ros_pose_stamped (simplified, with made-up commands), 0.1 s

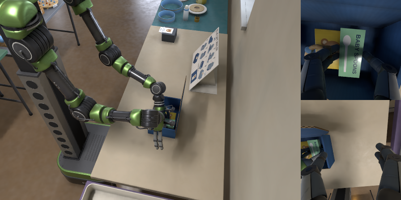R 604 -240 190, 20 -3 -98, -6 -100 2, 120, tips 0 -69 146, 12 68 147, -12 68 147. L 600 -40 38, 27 2 -96, -6 -100 -4, 54, tips 0 36 145, 12 -35 146, -12 -35 146. Base. Camera 672 -910 1243, -12 64 -75, 99 17 -1
right_pose: {position: {x: 0.6041, y: -0.2395, z: 0.1904}, orientation: {x: 0.994, y: -0.029, z: 0.102, w: 0.012}}
right_gripper: {position: 0.1198}
right_thumb: {thumb_x: 0.0000, thumb_y: -0.0690, thumb_z: 0.1456}
right_index: {index_x: 0.0115, index_y: 0.0678, index_z: 0.1470}
right_middle: {middle_x: -0.0115, middle_y: 0.0680, middle_z: 0.1467}
left_pose: {position: {x: 0.6001, y: -0.0405, z: 0.0382}, orientation: {x: -0.990, y: 0.032, z: -0.138, w: 0.015}}
left_gripper: {position: 0.0537}
left_thumb: {thumb_x: 0.0000, thumb_y: 0.0360, thumb_z: 0.1449}
left_index: {index_x: 0.0115, index_y: -0.0348, index_z: 0.1464}
left_middle: {middle_x: -0.0115, middle_y: -0.0347, middle_z: 0.1465}
base: {forward: 0.0000, left: 0.0000, turn_left: 0.000}

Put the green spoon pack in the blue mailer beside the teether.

right_pose: {position: {x: 0.6039, y: -0.2395, z: 0.1905}, orientation: {x: 0.994, y: -0.029, z: 0.102, w: 0.012}}
right_gripper: {position: 0.1193}
right_thumb: {thumb_x: 0.0000, thumb_y: -0.0686, thumb_z: 0.1457}
right_index: {index_x: 0.0115, index_y: 0.0675, index_z: 0.1471}
right_middle: {middle_x: -0.0115, middle_y: 0.0675, middle_z: 0.1463}
left_pose: {position: {x: 0.6002, y: -0.0405, z: 0.0383}, orientation: {x: -0.990, y: 0.032, z: -0.138, w: 0.015}}
left_gripper: {position: 0.0624}
left_thumb: {thumb_x: 0.0000, thumb_y: 0.0410, thumb_z: 0.1449}
left_index: {index_x: 0.0115, index_y: -0.0408, index_z: 0.1464}
left_middle: {middle_x: -0.0115, middle_y: -0.0407, middle_z: 0.1465}
base: {forward: 0.0001, left: 0.0000, turn_left: 0.000}
